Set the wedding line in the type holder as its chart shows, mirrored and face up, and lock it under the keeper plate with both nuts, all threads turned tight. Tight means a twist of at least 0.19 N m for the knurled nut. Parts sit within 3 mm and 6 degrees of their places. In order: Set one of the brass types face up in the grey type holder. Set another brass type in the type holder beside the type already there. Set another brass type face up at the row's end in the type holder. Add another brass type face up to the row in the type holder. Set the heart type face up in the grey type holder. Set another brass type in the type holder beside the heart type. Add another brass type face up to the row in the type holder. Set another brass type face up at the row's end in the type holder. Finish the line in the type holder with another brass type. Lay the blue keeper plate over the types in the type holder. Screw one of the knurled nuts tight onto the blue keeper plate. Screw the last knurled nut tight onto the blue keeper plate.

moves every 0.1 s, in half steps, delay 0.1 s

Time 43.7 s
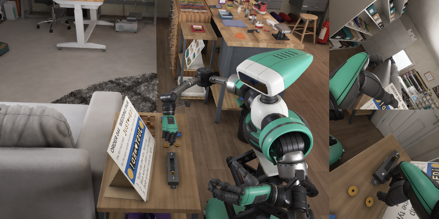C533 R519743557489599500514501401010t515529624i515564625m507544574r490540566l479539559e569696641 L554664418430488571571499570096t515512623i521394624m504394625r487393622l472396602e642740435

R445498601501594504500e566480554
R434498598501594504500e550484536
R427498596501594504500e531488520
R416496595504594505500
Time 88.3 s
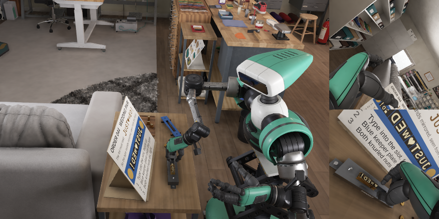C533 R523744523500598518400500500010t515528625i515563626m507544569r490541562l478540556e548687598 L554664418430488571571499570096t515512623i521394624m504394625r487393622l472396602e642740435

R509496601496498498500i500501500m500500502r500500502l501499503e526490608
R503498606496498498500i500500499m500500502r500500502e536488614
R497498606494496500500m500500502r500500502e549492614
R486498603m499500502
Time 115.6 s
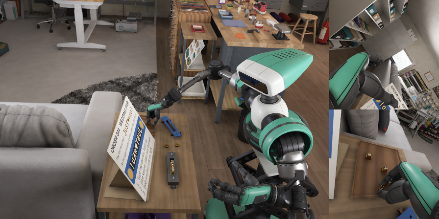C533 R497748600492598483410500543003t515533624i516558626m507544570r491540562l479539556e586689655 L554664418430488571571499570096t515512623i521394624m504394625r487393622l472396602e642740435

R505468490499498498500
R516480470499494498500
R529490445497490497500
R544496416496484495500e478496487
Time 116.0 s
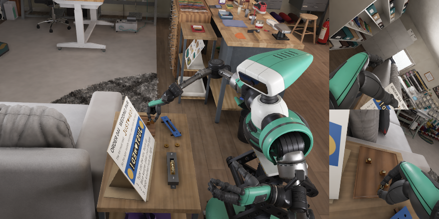C533 R498741597493598482409501541003t515533624i516558626m507544568r490541561l479540556e586688655 L554664418430488571571499570096t515512623i521394624m504394625r487393622l472396602e642740435

R552498393493480492500e467496481
R555498380493478492500e455502470
R551498376493478492500e447504461
R548498376493476492500e442504452
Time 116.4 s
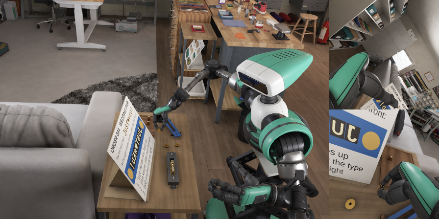C533 R508741576500598478404506529003t515533624i516558626m507544568r490541561l479540556e579688651 L554664418430488570571499570096t515512623i521394624m504394625r487393622l472396602e642740434

R542498375492476491500e440506446
R536498378494476490500e438508435
R529498381495478491500e440506428
R524502397495480494500e451506432
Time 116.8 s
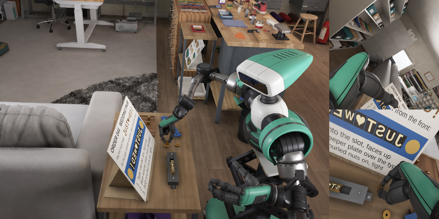C533 R517741549510596474401513511003t515533624i516558626m507544568r490541561l479540556e566689640 L554664418430488570571499570096t515512623i521394624m504394625r487393622l472396602e642740435

R517508416495484494500e463508442
R509508447496490495500
R504508475
R502506493t502505499l500500499
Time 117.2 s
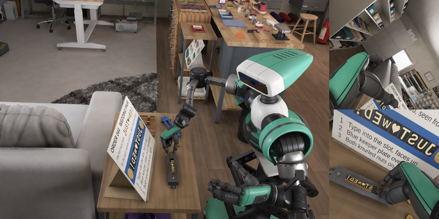C533 R521742531517595473402518499003t515533624i516558626m507544568r490541561l479540556e558691628 L554664418430488570571499570096t515512623i521394624m504394625r487393622l472396602e642740435

R502502499
hold
hold
hold
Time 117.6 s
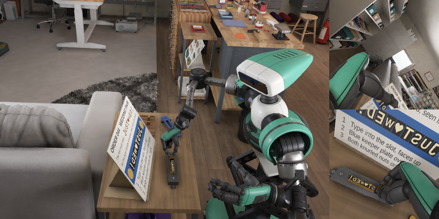C533 R521743530517595473402518499003t516533624i516558626m507544568r490541561l478540555e557691627 L554664418430488571571499570096t515512623i521394624m504394625r487393622l472396602e642740435

R503500500500498506500
R504500499499498508500
R504504499500500506500
R503508500
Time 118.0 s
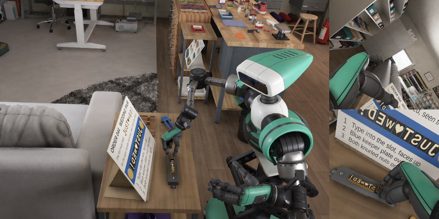C533 R521743530514595473401514498003t516533624i516558626m507544568r490541561l478540555e557691627 L554664418430488571571499570096t515512623i521394624m504394625r487393622l472396602e642740435

R503512500
R501510502
R500508500t500505499
R500508500
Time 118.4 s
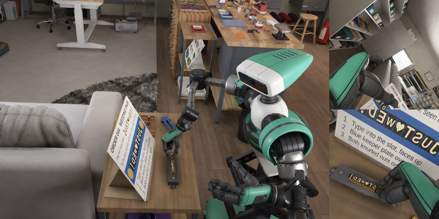C533 R521745530514595473401514498003t516533624i516558626m507544568r490541561l478540555e558692627 L554664418430488571571499570096t515512623i521394624m504394625r487393622l472396602e642740435

R502506499
R500504500
R498500501501500502500
R498500501501500504500
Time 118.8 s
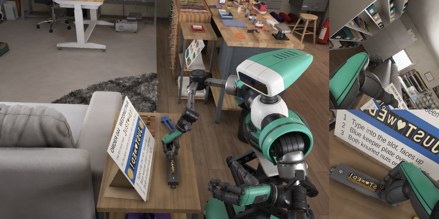C533 R521747530514595473401514498003t516533625i516558626m507544568r490541561l478540555e558693627 L554664418430488571571499570096t515512623i521394624m504394625r487393622l472396602e642740435

R502502499499500508500
R504504499499500514500
R507504499500500516500
R507506499500500516500
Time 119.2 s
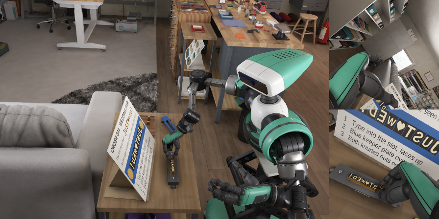C533 R521747530508596473400508498003t516533625i516558626m507544568r490541561l478540555e558694627 L554664418430488571571499570096t515512623i521394624m504394625r487393622l472396602e642740435

R507506496499500514500
R506506495499500511500
R503504495507500508500
R502502496511500504500e487490477
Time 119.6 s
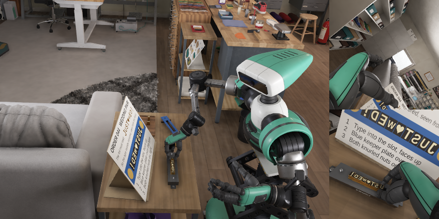C533 R522748529498596473400498498003t516533625i516558626m507544568r490541561l478540555e558696627 L554664418430488571571499570096t515512623i521394624m504394625r487393622l472396602e642740435

R502498496510500502500
hold
R500500500
hold
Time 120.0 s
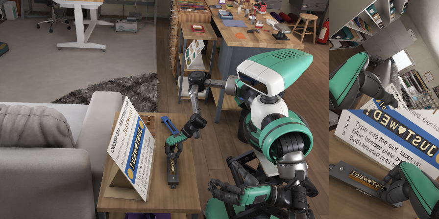C533 R523749528496598479400496498003t515533625i516558626m507544568r490541561l478540555e556694624 L554664418430488570571499570096t515512623i521394624m504394625r487393622l472396602e642740435

Rt500503499i500496498
Rt500501500i500499500
Rt500499500i500501500
Rt500499500i500502500
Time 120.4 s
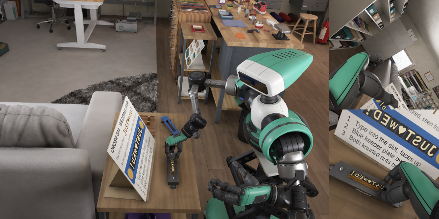C533 R522749528496598479400496498004t515533625i516559626m507544568r490541561l478540555e556694624 L554664418430488571571499570096t515512623i521394624m504394625r487393622l472396602e642740435

Rt500498500i500502500
Rt500498500i500503500
Rt500495500i499506500m500500501r500500501l500500501
Rt500498500m500500502r500500502l500500502
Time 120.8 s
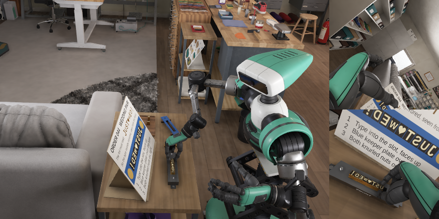C533 R522749528496598479400496498007t515531625i516561626m507544568r490541561l478540555e556694624 L554664418430488571571499570096t515512623i521394624m504394625r487393622l472396602e642740435

Ri499503500
Rm499500502r500500502l500500502
Rm499500502r500500502
R500496500m500500502r500500502l500500502
R500490500m500500502r500500502l501500501
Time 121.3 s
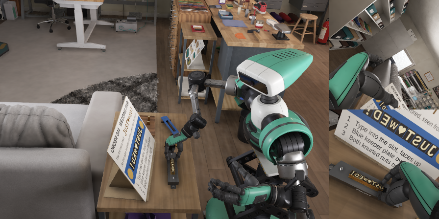C533 R522749528496598479400496498011t515528625i515566626m506544571r490541563l478540557e556694624 L554664418430488571571499570096t515512623i521394624m504394625r487393622l472396602e642740435

R500482503m500500502
R498476510r500499501l501499501
R495478534m500500502r500499501
R487486562
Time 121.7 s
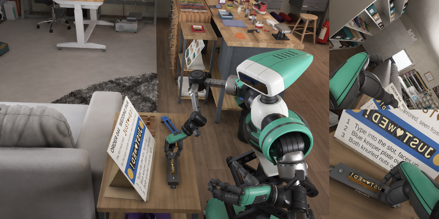C533 R522746529496598479400496498011t515528625i515566626m506544573r490541565l479540559e557693625 L554664418430488571571499570096t515512623i521394624m504394625r487393622l472396602e642740435

R480492595500502497500e551484580
R473496617e570480592
R466496628502500499500
R462496629503500497500
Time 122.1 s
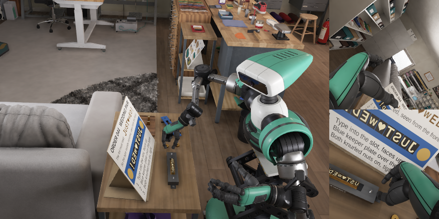C533 R518744548497598479400497499011t515528625i515566626m506544575r490540566l479539559e567690641 L554664418430488571571499570096t515512623i521394624m504394625r487393622l472396602e642740435

R456496626
R451496623502502499500
R447496621502502499500
R444496615502502499500
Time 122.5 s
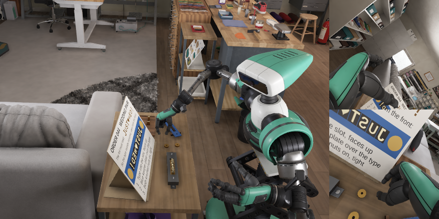C533 R510743575498598481400498500011t515528625i515566626m506544575r490540566l479539559e584688654 L554664418430488571571499570096t515512623i521394624m504394625r487393622l472396602e642740435

R440498611502502499500
R439498604502502499500e514492507
R448502586502502499500e504492502
R459506563
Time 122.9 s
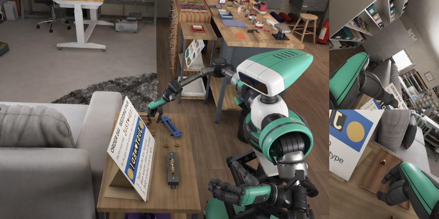C533 R498742599500598481400500501011t515528625i515566626m506544575r490540566l479539559e591687658 L554664418430488571571499570096t515512623i521394624m504394625r487393622l472396602e642740435

R476512537
R488512516
hold
R500502500
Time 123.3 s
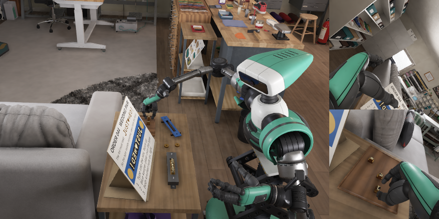C533 R492744608500598482400500501011t515528625i515566626m506544575r490540566l479539559e591687658 L554664418430488570571499570096t515512623i521394624m504394625r487393622l472396602e642740435

hold
hold
R499500498
R499502498
R497508497
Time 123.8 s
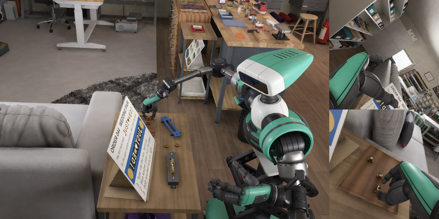C533 R492745608500598482400500501011t515528625i515566626m506544575r490540566l479539559e591687658 L554664418430488571571499570096t515512623i521394624m504394625r487393622l472396602e642740435

R499516496
R500522497500502500500
R500524500
R500518500
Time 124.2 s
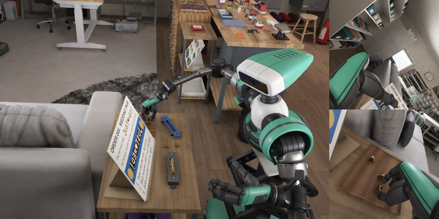C533 R492748608500598482400500502011t515528625i515566626m506544575r490540566l479539559e590688657 L554664418430488571571499570096t515512623i521394624m504394625r487393622l472396602e642740435

R500512500t500504500i501495500
Rt500506500i501493500
Rt500506500i501492500
Rt500506500i501493500
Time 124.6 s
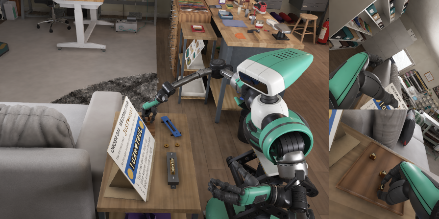C533 R492751608500598482400500502006t515531625i516562626m506544575r490540566l479539559e589688657 L554664418430488571571499570096t515512623i521394624m504394625r487393622l472396602e642740435

Rt500503499i500496499
Rt501505498i501494498m500500498r500500498l500500499
Rm500500497r500500497l500500497
R500494500t500508498i501492498
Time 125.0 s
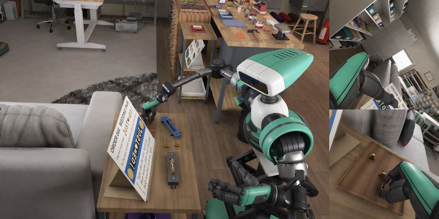C533 R492751608499598482400500502003t515533625i516559626m506544574r490540566l479539559e589688657 L554664418430488571571499570096t515512623i521394624m504394625r487393622l472396602e642740435

R500488500m500500497r500500497
R500472500m500500497r500501498l501501498
R502460499
R503460497
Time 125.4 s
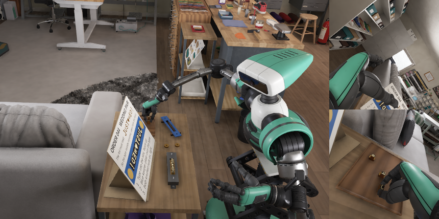C533 R492748608499598482400500502003t515534625i516558626m506544570r490540562l479539556e590688657 L554664418430488571571499570096t515512623i521394624m504394625r487393622l472396602e642740435

R505468493
R517480477500498497500
R531490454499498496500
R547496429499500493500
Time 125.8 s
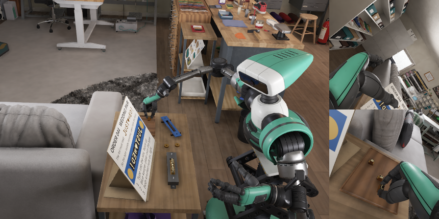C533 R493741605500598482400500502003t514534625i516558626m506544569r490541562l479540555e591687657 L554664418430488571571499570096t515512623i521394624m504394625r487393622l472396602e642740435

R557498407499500493500e482494492
R559498392499498493500
R558496388499498490500
R556498382499498490500
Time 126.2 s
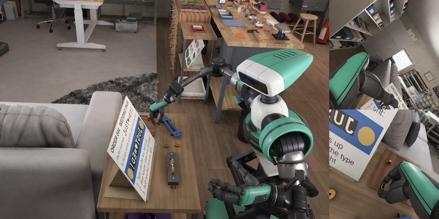C533 R504741587504598481400505501003t514534625i516558626m506544569r490541562l479540555e587686656 L554664418430488570571499570096t515512623i521394624m504394625r487393622l472396602e642740435

R549498377498498491500e432498453
R544498374498498491500e423496440
R541498371498498491500e420498427
R535500373498498491500t502507499m500500499r500501499e422502414
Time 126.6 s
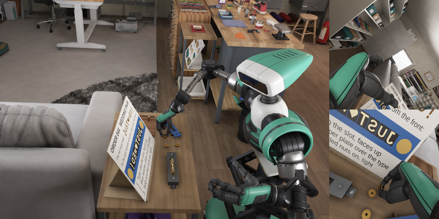C533 R514741561511597480401511500003t514534625i516558626m506544569r490541562l479540555e573686647 L554664418430488570571499570096t515512623i521394624m504394625r487393622l472396602e642740434

R527500383498498491500e432502413
R520506411
R512512441
R505510472499500498500
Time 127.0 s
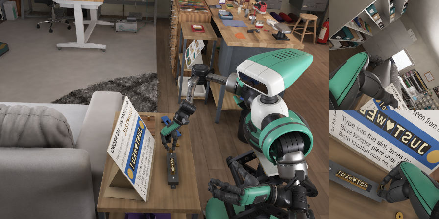C533 R520741537517596479401517499003t515533625i516558626m506544569r490542561l479540555e559687630 L554664418430488570571499570096t515512623i521394624m504394625r487393622l472396602e642740435

R502504490
hold
hold
hold
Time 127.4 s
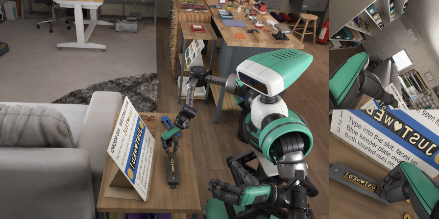C533 R521743533518596479402518499003t515533625i516558626m506544568r490542561l479540555e557688627 L554664418430488571571499570096t515512623i521394624m504394625r487393622l472396602e642740435

R500500500
R502502499498500501500
R502504499
R502508499
R502510499
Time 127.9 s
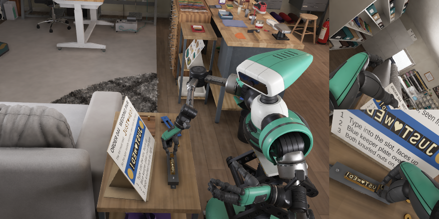C533 R521743532517596478401517499003t515533625i516558626m506544568r490542561l479540555e557688627 L554664418430488571571499570096t515512623i521394624m504394625r487393622l472396602e642740435

R503510497
R503508497
R503508497
R502508499
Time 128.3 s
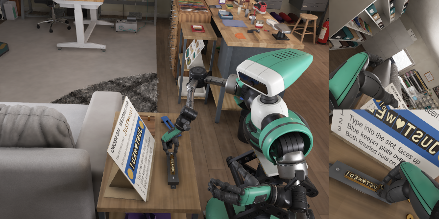C533 R522745532517596478401517499003t515533625i516558626m506544568r490542561l479540555e557689626 L554664418430488571571499570096t515512623i521394624m504394625r487393622l472396602e642740435

hold
R498502501t500507498
R498500501500500503500
R500502500501500507500
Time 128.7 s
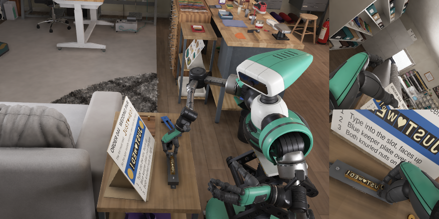C533 R522747532517596478401517499003t515533625i516558626m506544568r490542561l479540555e557690626 L554664418430488571571499570096t515512623i521394624m504394625r487393622l472396602e642740435

R503502500502500511500
R506504500502500514500
R508504501500500516500
R507506499500500516500
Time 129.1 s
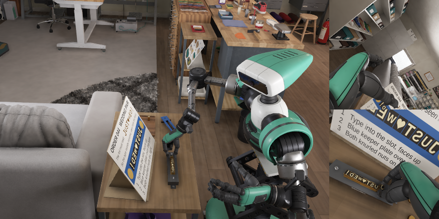C533 R522747532510597479400510499003t515533625i516558626m506544568r490542561l479540555e557690626 L554664418430488571571499570096t515512623i521394624m504394625r487393622l472396602e642740435

R507506499502500514500e497498497
R504506499502500509500
hold
R502502499501500502500
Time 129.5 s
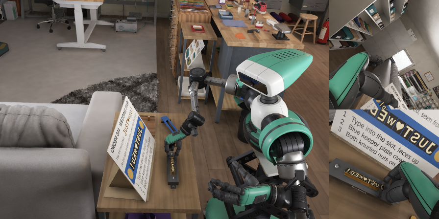C533 R522749532500598480400500499003t515534625i516558626m506544568r490542561l479540555e557690626 L554664418430488571571499570096t515512623i521394624m504394625r487393622l472396602e642740434

hold
hold
hold
Rt500504499i500496499
Rt501500500i500499500
